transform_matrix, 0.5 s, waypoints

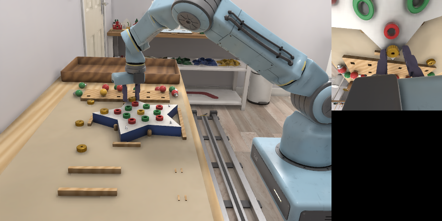R 561 -246 823, 0 0 -100, 92 40 0, 32. Base. Camera 497 737 1181, -4 -92 -38, -100 3 3
matrix: -0.402 0.915 0.002 0.561 0.915 0.402 -0.002 -0.246 -0.003 0.001 -1.000 0.823; gripper: 0.032
base: 0.000 0.000 0.000

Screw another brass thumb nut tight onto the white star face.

matrix: -0.602 0.798 0.003 0.560 0.798 0.602 -0.001 -0.251 -0.002 0.002 -1.000 0.823; gripper: 0.031
